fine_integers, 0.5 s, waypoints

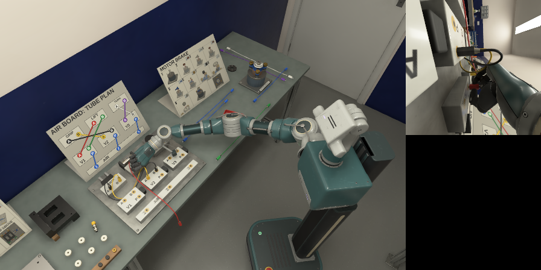R 799 -277 873, 79 -1 -62, 25 92 31, 0, tips 13 36 106, 19 56 107, 6 45 63, -10 43 55, -22 42 51. Base. Camera 558 528 2100, -7 -61 -79, -99 12 0
79912,-27710,87277,4648,21945,2124,0,1333,3566,10618,1924,5582,10737,644,4512,6253,-1023,4288,5541,-2209,4193,5066,0,0,0

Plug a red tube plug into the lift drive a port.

79613,-27751,85706,4628,22038,2070,0,1922,5485,9384,2221,3767,9541,644,4511,6253,-1058,4230,5598,-2169,4191,5070,40,72,9
